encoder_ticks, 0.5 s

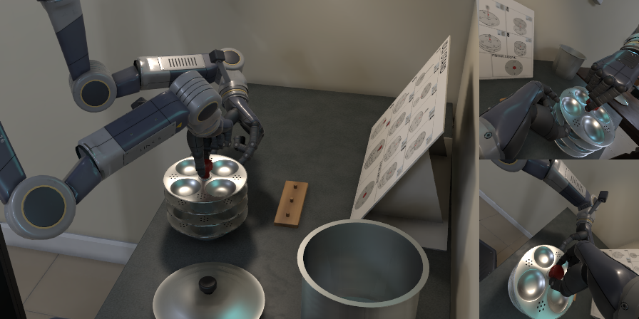R joints 13 41 -63 81 62 -74 -45, 416 77 150, 0 0 -100, -7 100 0, 15, tips 16 25 124, 15 65 125, 7 45 63, -10 43 56, -22 41 51. L joints 15 15 16 69 61 -95 -28, 445 157 121, -29 -81 -50, -94 34 0, 34, tips 15 -13 124, 14 -81 125, 6 -44 74, -10 -41 66, -22 -39 59. Torso joints 679. Base. Camera 719 -976 884, -18 81 -55, 98 20 -3
2191,2514,1336,2974,2752,1210,1539,15,16,25,124,15,65,125,7,45,63,-10,43,56,-22,41,51,2213,2221,2234,2838,2746,962,1727,34,15,-13,124,14,-81,125,6,-44,74,-10,-41,66,-22,-39,59,679,0,0,2048

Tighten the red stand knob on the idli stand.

2191,2512,1335,2975,2751,1212,1540,0,21,43,119,17,49,120,7,45,63,-11,44,55,-21,41,51,2211,2203,2238,2859,2752,974,1736,33,15,-13,125,15,-80,126,6,-44,75,-10,-41,66,-21,-40,59,679,0,0,2048
